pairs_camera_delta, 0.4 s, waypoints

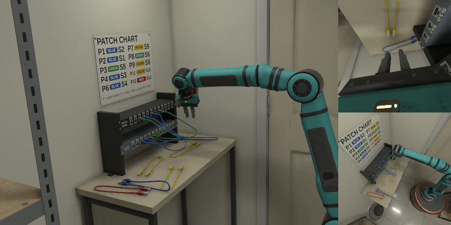R 109 14 1752, 20 77 60, -93 -4 36, 23. Camera 599, -6 -97 -23

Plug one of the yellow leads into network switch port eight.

position x=+30 y=+112 z=+43 rotation rx=-0.7 ry=+16.0 rz=+3.9
